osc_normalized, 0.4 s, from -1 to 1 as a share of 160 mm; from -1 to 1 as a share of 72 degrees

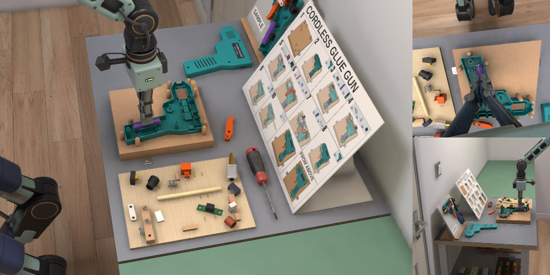R 453 -53 891, 1 -1 -100, -15 99 -1, 0. Base. Camera 338 -1027 1880, 17 66 -73, 97 -23 3

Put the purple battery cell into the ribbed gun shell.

[0.008, -0.014, 0.236, -0.001, -0.002, 0.005, 1.00, 0.000, 0.000, 0.000]
